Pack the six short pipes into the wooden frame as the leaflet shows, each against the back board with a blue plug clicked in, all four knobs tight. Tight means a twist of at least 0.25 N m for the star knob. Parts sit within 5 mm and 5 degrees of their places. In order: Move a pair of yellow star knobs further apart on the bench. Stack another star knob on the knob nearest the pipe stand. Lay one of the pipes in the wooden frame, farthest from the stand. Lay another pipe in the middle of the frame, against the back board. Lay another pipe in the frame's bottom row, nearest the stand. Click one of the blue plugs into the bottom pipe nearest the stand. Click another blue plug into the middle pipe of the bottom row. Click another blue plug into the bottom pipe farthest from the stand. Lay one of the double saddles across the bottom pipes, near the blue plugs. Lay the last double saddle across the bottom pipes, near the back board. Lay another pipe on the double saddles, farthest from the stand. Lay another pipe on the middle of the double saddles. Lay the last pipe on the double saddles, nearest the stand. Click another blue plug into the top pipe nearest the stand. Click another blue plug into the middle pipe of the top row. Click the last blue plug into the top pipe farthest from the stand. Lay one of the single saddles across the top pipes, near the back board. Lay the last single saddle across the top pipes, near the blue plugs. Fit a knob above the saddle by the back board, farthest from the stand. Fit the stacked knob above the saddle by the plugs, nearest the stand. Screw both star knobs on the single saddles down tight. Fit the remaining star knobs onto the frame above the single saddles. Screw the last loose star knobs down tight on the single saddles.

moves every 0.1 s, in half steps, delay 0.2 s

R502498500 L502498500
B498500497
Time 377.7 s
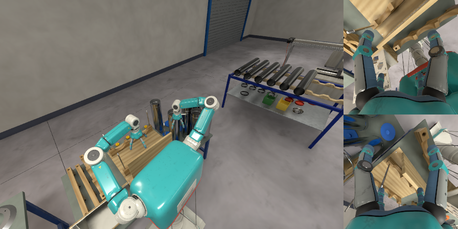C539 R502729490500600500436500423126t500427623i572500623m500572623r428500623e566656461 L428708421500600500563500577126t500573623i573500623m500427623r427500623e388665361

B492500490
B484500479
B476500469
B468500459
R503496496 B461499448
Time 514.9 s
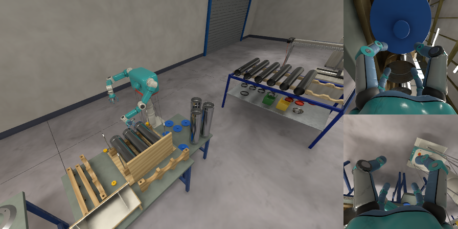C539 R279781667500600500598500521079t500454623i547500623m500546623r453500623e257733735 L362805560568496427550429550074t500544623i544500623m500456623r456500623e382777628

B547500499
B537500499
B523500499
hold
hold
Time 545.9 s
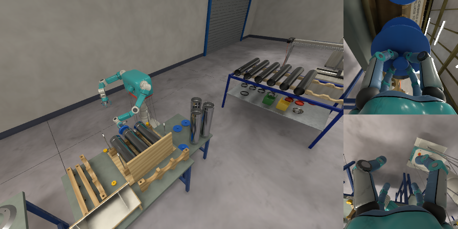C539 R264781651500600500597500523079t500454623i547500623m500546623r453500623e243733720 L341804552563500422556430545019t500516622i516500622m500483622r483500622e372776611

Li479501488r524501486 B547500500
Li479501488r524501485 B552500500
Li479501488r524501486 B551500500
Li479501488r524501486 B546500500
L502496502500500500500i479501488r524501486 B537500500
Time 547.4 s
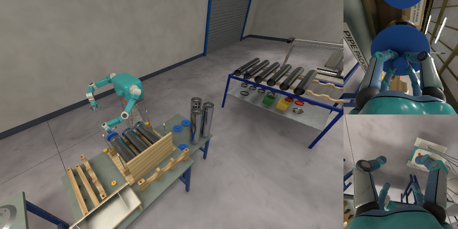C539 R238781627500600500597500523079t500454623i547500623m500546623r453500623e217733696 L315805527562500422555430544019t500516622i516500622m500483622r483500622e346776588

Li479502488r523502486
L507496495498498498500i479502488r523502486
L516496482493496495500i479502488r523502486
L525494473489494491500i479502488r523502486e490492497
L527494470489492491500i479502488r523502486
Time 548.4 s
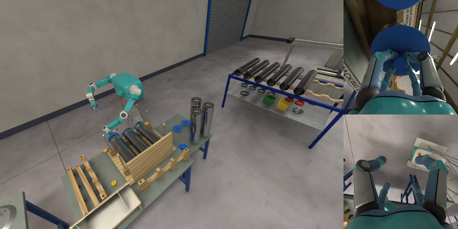C539 R238781627500600500597500523079t500454623i547500623m500546623r453500623e217733696 L322804520566489426548430553019t500516622i516500622m500483622r483500622e344774585

L500506502i479502488m501524485r523502486
L502504500502500504500i479502488m501524485r523502486
L506496497507500507500i479502488m501524485r523502486
L509490495511500509500i479502488m501524485r523502486
L509488493511500511500i479502488m501524485r523502486
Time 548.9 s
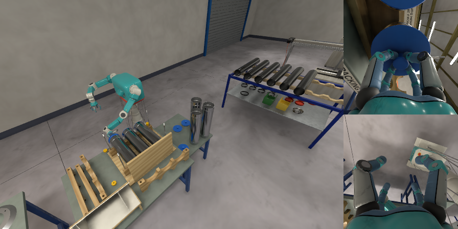C539 R238781627500600500597500523079t500454623i547500623m500546623r453500623e217733696 L322806519566490426549430553019t500516622i516500622m500483622r483500622e344774585

L509490491509500509500i479502488m501524485r523502486
L511492491i479502488m501524485r523502486
L513494490i479502488m501524485r523502486
L514494486i479502488m501524485r523502486
L516494484t500481488i476502485m501527482r526502483
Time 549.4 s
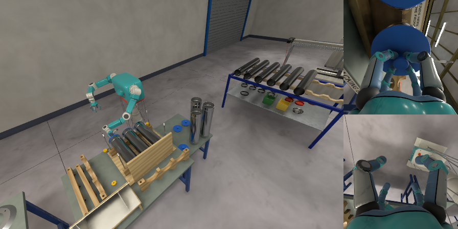C539 R238781627500600500597500523079t500454623i547500623m500546623r453500623e217733696 L325805516567501425553430547019t500516622i516500622m500483622r483500622e351777583

L516494484t500479486i473502482m501530478r529501480
L520494483t500477484i470501478m501533475r531501477
Lt500478486i468500477m500533476r532500477
hold
Li469500477
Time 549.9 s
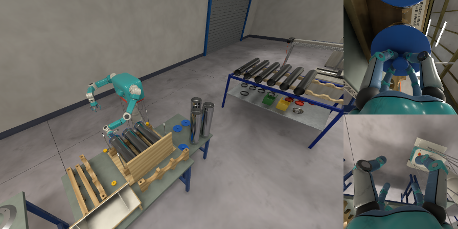C539 R237781627500600500597500522079t500454623i547500623m500546623r453500623e217733696 L326804515566501425554430546019t500515621i516500621m500483622r484500621e353777582

hold
L518494484
L520494481
hold
L522494481
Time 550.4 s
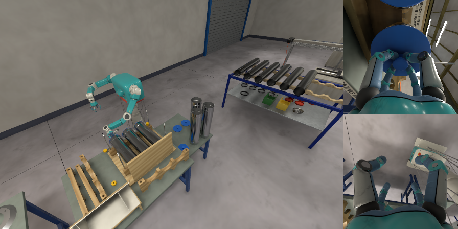C539 R237781627500600500597500522079t500454623i547500623m500546623r453500623e217733696 L326804515566501425554430546019t500515621i516500621m500483622r484500621e353777582

hold
hold
L514496486t500487493i481500489m500520489r519500489
L511496491t500499499i498500499m500502499r502500499
L508496497500500500500t500501500i501500500m500499500r499500500
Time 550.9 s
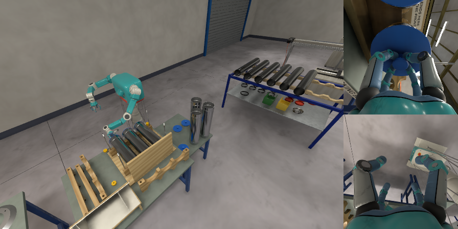C539 R237781627500600500597500522079t500454623i547500623m500546623r453500623e217733696 L326804515566501425554430546019t500515621i516500621m500483622r484500621e353777582

L502496502t500502500i502500500m500498500r498500500
L500496504t500503500i503500500m500497500r497500500
L495496507t500508500i507500500m500493500r493500500
L488496518t500517501i518500500m500482500r484500501
L479496527t500524502i524500501m500476501r476500502
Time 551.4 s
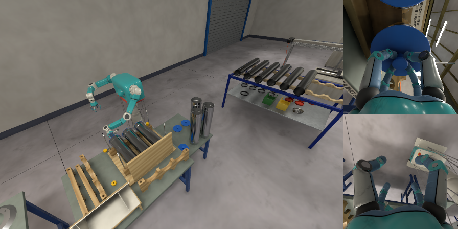C539 R238781627500600500597500522079t500454623i547500623m500546623r453500623e217733696 L326804515566501425554430546029t500520621i521500622m500478622r480500621e352777582

L477498527t500524501i524500501m500476500r475500501
L477494525500502502500m500484500
L482468514499504504500e503510512
L486440500497506506500r496500500e515514508
L482420482494504513500i502500500e500502504
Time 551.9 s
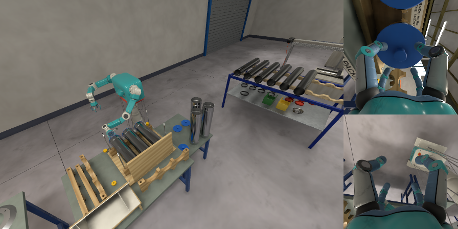C539 R238781627500600500597500522079t500454623i547500623m500546623r453500623e217733696 L320803521565501424555430546082t500548623i547500623m500452623r453500623e350778586

L476408469490500519500e476486503
L477402463487494526500e460476501
L487404459485490528500e453470498
L495408458483488528500e456462487
L501412460483486528500e464454472
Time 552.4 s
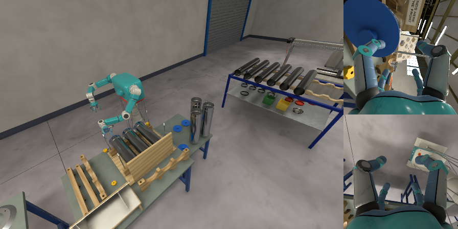C539 R238781627500600500597500522079t500454623i547500623m500546623r453500623e217733696 L314778512566508425567447553085t500549623i549500623m500450623r451500623e343774586

L507416459485484528500e473452463
L513418462485484528500e472454469
L518420464485484528500e473454477
L522424467485482528500
L526428469485482528500
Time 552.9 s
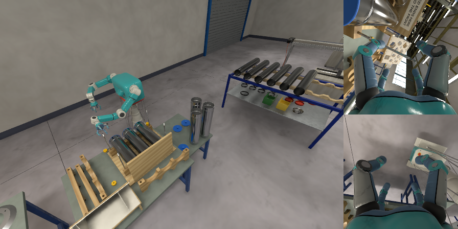C539 R238781627500600500597500522079t500454623i547500623m500546623r453500623e217733696 L316758502573515433568472568085t500549623i549500623m500450623r451500623e335761578

L528428468485482528500
L533430472485482528500e487452475
L535432473485482528500e487452479
L537436475485482528500e495454476
L541438477485482526500e501454474
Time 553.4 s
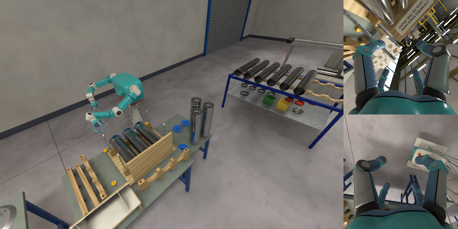C539 R238781627500600500597500522079t500454623i547500623m500546623r453500623e217733696 L323739494578527443559500581085t500549623i550500623m500450623r451500623e331747570

L544440480485482526500e498456480
L544442482485480528500e496452482
L546448484485480528500
L548450484485480526500
R502496500 L551454486487480526500e506456483
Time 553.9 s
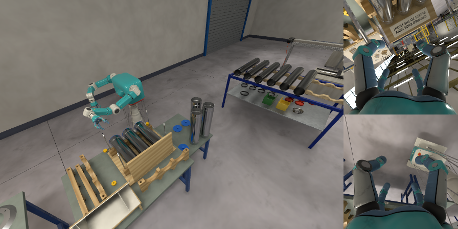C539 R238781627500600500597500522079t500454623i547500623m500546623r453500623e217733696 L334723488578540453540526588085t500549623i550500623m500450623r451500623e331734564

L551458488487480526500e506458485
L551460490485480526500e510462483
L555464491485480526500e508464485
L556466493487478526500e509462491
L554470495487478526500
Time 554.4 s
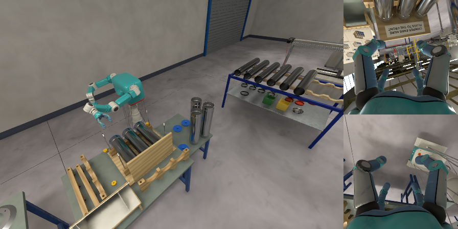C539 R238781627500600500597500522079t500454623i547500623m500546623r453500623e217733696 L348712484575554461513545588085t500549623i550500623m500450623r451500623e333722559

L556474497487478526500
L558478499487478526500e511468489
L557482501489478526500e509466491
L555484503489478524500e517476488
L559486503489476524500e517474490
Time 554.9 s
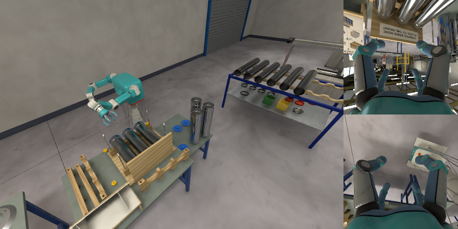C539 R238781626500600500597500522079t500454623i547500623m500546623r453500623e217733696 L363706482567568469482555582085t500549623i550500623m500450623r451500623e337713555

L559492505489476526500e511472495
L558494511489476526500e511478495
L558498515491476523500e510480497
L558506515491474523500e513484492
L557508517491474525500e513484494
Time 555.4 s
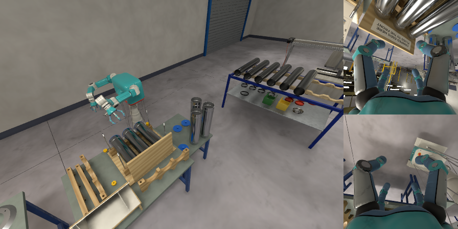C539 R238781627500600500597500522079t500454623i547500623m500546623r453500623e217733696 L380704485554580476449554567085t500549623i550500623m500450623r451500623e341706553

L555512523493474525500e510482497
L556514527495474523500e510484497
L556520531497474523500e508484499
L555528534497472523500e506484499
L551530540497472523500e509488495
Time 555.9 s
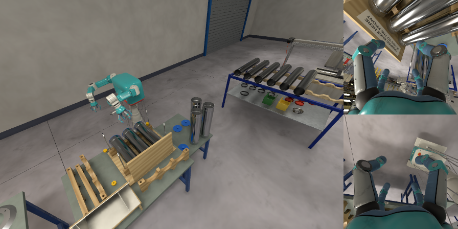C539 R238781627500600500597500522079t500454623i547500623m500546623r453500623e217733696 L395709491540590482423543547085t500549623i550500623m500450623r451500623e344701552

L550534544499472522500e506484499
L549540550501472522500e506488499
L545542557503472522500
L544546561505472522500e513492494
L542550565505472524500e510482499
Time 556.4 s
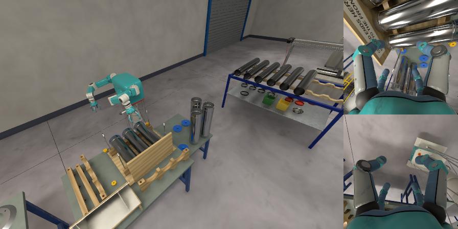C539 R238781627500600500597500522079t500454623i547500623m500546623r453500623e217733696 L407719502525596489407527526085t500549623i550500623m500450623r451500623e346698551

L537552572505472524500e513494494
L533548570506474519500e515502492
L520530544505486511500e509504495
hold
hold
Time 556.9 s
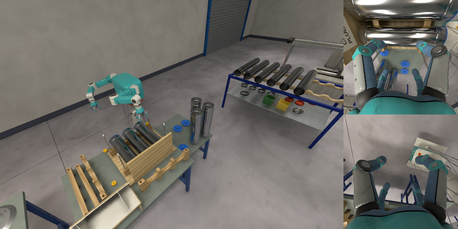C539 R238781627500600500597500522079t500454623i547500623m500546623r453500623e217733696 L417733520506600498400506502085t500549623i550500623m500450623r451500623e349697550

L502496500500500500500
L505500505500498502500
L511516525501490508500
L515528542503486512500
L512520531503490508500
